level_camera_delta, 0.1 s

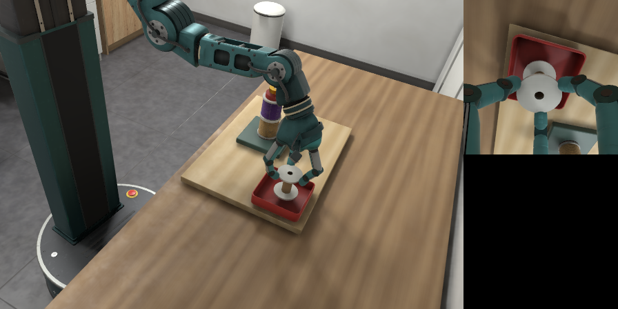R 184 610 661, 0 100 0, -73 0 68, 51, tips 0 -36 152, 28 16 152, -28 16 152. Base. Camera 1520, 6 65 76, 100 -9 0

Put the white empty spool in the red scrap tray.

R500515500500500500485t500508498i486492495m513494496 B500500500
